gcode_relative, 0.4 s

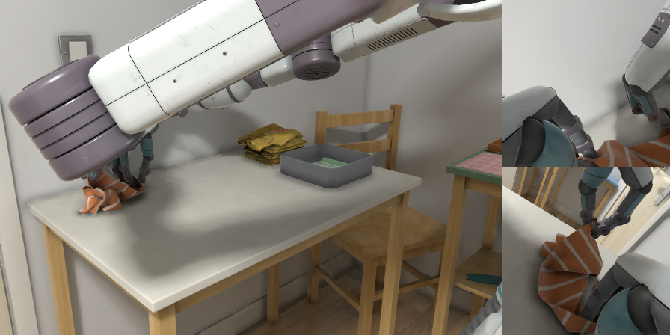R 893 36 27, 0 0 -100, 22 97 0, 11, tips 22 42 153, 30 73 155, 6 74 154. L 857 189 91, 11 0 -99, -99 1 -11, 0, tips 21 -51 151, 30 -67 154, 6 -66 152. Camera -117 753 439, 61 -73 -30, -77 -64 0

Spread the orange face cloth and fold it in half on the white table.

T1 G91 G1 X-0.5 Y-1.6 Z1.0 A0.0 B0.0 C0.0 S6.3
T1 M100 (thumb) 0.2 5.1 -0.8
T1 M100 (index) 0.0 -3.4 -1.1
T1 M100 (middle) 0.0 -2.0 0.5
